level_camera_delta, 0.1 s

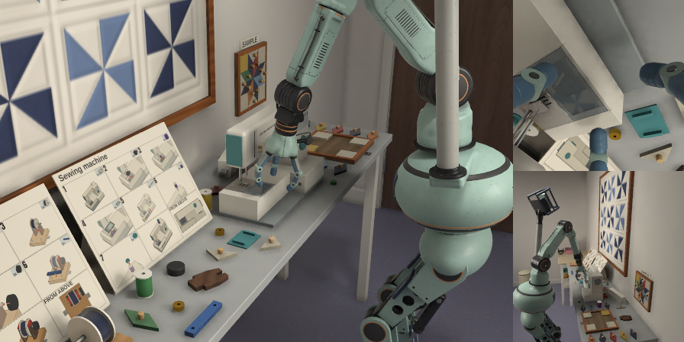R 53 704 1586, -17 98 9, 2 10 -99, 78, tips 0 -47 147, 41 23 146, -41 23 147. Base. Camera 817, 0 39 92, 100 0 0

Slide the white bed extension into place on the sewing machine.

R501491503500503501500t500500500i500501500m500500500
